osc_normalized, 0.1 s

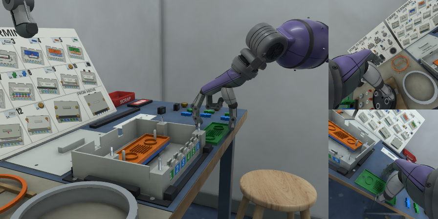R 334 -156 31, 0 0 -100, 100 -1 0, 67, tips 15 6 125, 24 88 126, 7 88 125, -10 41 66. L 412 353 255, 0 0 -100, -100 0 0, 96, tips 15 12 123, 21 -106 124, 4 -106 125, -13 -107 122. Base. Camera 153 520 245, 41 -87 -25, -90 -43 -1

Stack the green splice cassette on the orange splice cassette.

[0.000, -0.001, -0.006, -0.012, 0.006, -0.014, -0.39, 0.000, 0.000, 0.000, 0.000, 0.000, 0.000, 0.000, 0.000, 0.000, 0.000, 0.000, 0.000, 0.000, 0.000, 0.000, 0.000, 0.000, 0.000, -1.00, 0.000, 0.000, 0.000, 0.000, 0.000, 0.000, 0.000, 0.000, 0.000, 0.000, 0.000, 0.000, 0.000, 0.000, 0.000]
